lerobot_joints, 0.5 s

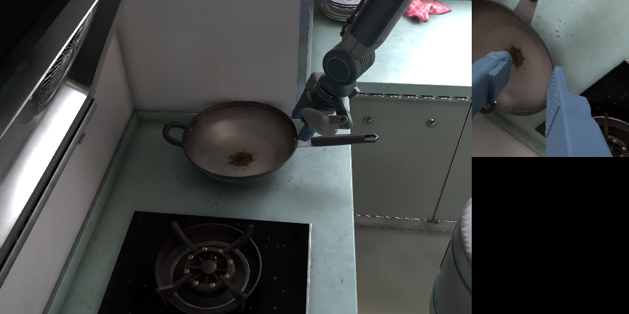R joints -10 30 126 -2 2 -51, 539 91 196, 36 6 -93, -84 45 -29, 42. Torso joints 252. Camera -96 727 967, 60 -42 -68, -61 -79 -5
{"j1.pos": -10.2, "j2.pos": 29.8, "j3.pos": 126.3, "j4.pos": -2.4, "j5.pos": 2.5, "j6.pos": -51.2, "grip.pos": 47, "t1.pos": 252.0}

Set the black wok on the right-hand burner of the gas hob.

{"j1.pos": -10.7, "j2.pos": 35.4, "j3.pos": 130.7, "j4.pos": -0.8, "j5.pos": -13.7, "j6.pos": -72.5, "grip.pos": 47, "t1.pos": 252.0}
